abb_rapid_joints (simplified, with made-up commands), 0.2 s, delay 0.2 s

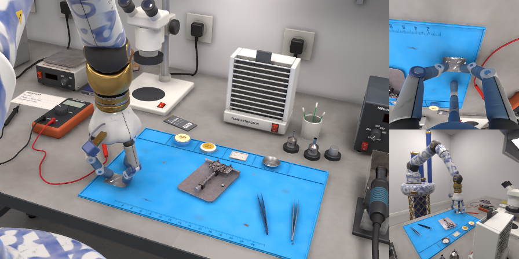R joints -52 58 -2 88 0 30 -47, 410 405 18, 7 4 -100, -13 99 3, 36, tips 0 -20 146, 15 13 146, -32 19 147. Torso joints 538. Camera 75 -272 543, 52 69 -50, 81 -58 5
MoveAbsJ [-51.6,57.7,-2.3,87.9,0.3,30.2,-47.1], v10, fine, tool0;
g_MoveTo 35.5;
Set_thumb [0.0,-20.5,145.8];
Set_index [14.9,13.0,145.6];
Set_middle [-32.0,18.6,147.2];
Set_torso [538.0];

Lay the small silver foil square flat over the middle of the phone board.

MoveAbsJ [-51.8,57.5,-2.3,88.9,0.3,29.6,-46.9], v20, fine, tool0;
g_MoveTo 39.5;
Set_thumb [0.0,-22.0,146.6];
Set_index [18.9,14.3,147.3];
Set_middle [-32.1,18.7,147.1];
